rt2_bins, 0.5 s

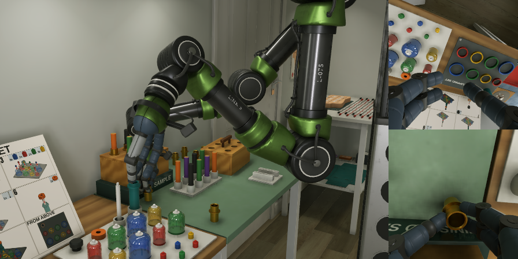R 589 18 53, 0 10 -99, -2 99 10, 14, tips 0 -14 143, 12 16 146, -12 17 147. L 363 451 284, 27 8 -96, -10 99 5, 25, tips 0 21 145, 12 -21 146, -12 -20 146. Base. Camera -18 1077 554, 37 -89 -25, -92 -39 0

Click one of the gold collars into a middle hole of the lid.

0 123 91 192 128 128 128 255 128 128 128 128 128 128 128 128 128 128 128 128 128 128 128 205 128 128 128 128 128 128 128 128 128 128 128 128
